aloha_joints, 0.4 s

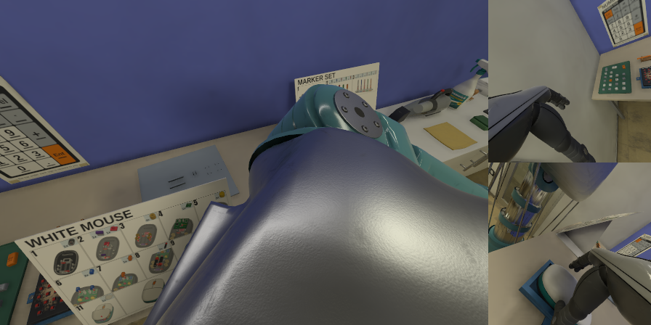R joints -62 12 45 106 102 -69 -110, 34 -401 856, 13 9 -99, 70 69 16, 80, tips 16 9 111, 21 102 125, 4 106 125. L joints 25 77 16 113 78 -95 19, 400 459 1250, 0 0 -100, -100 0 0, 96, tips 15 12 123, 21 -106 124, 4 -106 125. Torso joints 413. Base. Head -69 51. Camera 64 -71 1464, 23 -59 -78, -93 -36 0
[0.436, 1.338, 0.277, 1.968, 1.364, -1.661, 0.325, 1.00, 0.015, 0.012, 0.123, 0.021, -0.106, 0.124, 0.004, -0.106, 0.125, -1.087, 0.207, 0.780, 1.850, 1.786, -1.199, -1.913, 0.84, 0.016, 0.009, 0.111, 0.021, 0.102, 0.125, 0.004, 0.106, 0.125, 0.413, 0.000, 0.000, 0.000, -1.203, 0.891]

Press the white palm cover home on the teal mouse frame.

[0.436, 1.338, 0.276, 1.968, 1.364, -1.660, 0.325, 1.00, 0.015, 0.012, 0.123, 0.021, -0.106, 0.124, 0.004, -0.106, 0.125, -1.128, 0.198, 0.813, 1.912, 1.803, -1.210, -1.880, 0.83, 0.016, 0.009, 0.111, 0.021, 0.106, 0.124, 0.004, 0.107, 0.126, 0.413, 0.000, 0.000, 0.000, -1.202, 0.891]
